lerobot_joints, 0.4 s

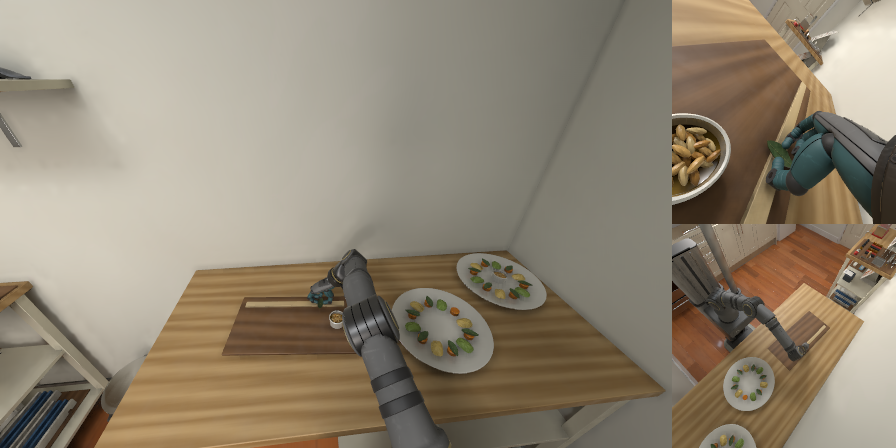R joints -18 64 -28 56 69 69 -104, 602 153 13, 1 2 -100, 17 98 2, 7, tips 14 24 90, 15 52 92, 6 36 60. Torso joints 534. Base. Camera 29 151 689, 85 -8 -52, -9 -100 0
{"j1.pos": -18.1, "j2.pos": 64.3, "j3.pos": -27.7, "j4.pos": 56.1, "j5.pos": 69.2, "j6.pos": 68.9, "j7.pos": -104.1, "grip.pos": 9, "thumb_x.pos": 14.4, "thumb_y.pos": 24.0, "thumb_z.pos": 90.2, "index_x.pos": 14.8, "index_y.pos": 51.8, "index_z.pos": 91.7, "middle_x.pos": 5.5, "middle_y.pos": 36.3, "middle_z.pos": 59.6, "t1.pos": 533.7, "forward.pos": 0.0, "left.pos": 0.0, "turn_left.pos": 0.0}

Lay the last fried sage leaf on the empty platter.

{"j1.pos": -17.7, "j2.pos": 59.3, "j3.pos": -28.8, "j4.pos": 59.5, "j5.pos": 67.7, "j6.pos": 70.8, "j7.pos": -103.3, "grip.pos": 7, "thumb_x.pos": 14.6, "thumb_y.pos": 24.1, "thumb_z.pos": 90.4, "index_x.pos": 14.9, "index_y.pos": 50.0, "index_z.pos": 91.6, "middle_x.pos": 5.5, "middle_y.pos": 36.3, "middle_z.pos": 58.9, "t1.pos": 533.7, "forward.pos": 0.0, "left.pos": 0.1, "turn_left.pos": 0.0}
